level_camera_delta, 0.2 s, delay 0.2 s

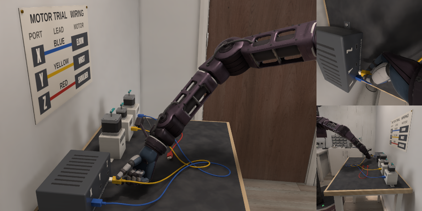R -97 438 653, -68 9 -73, -4 99 16, 0, tips 12 30 104, 13 48 105, 6 36 54, -8 33 49, -17 32 45. Base. Camera 497, 0 34 94, 100 -1 0

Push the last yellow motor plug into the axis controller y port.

R487518498483515487500t504527488i505474486m500500500r500500500l500500500 B500500500
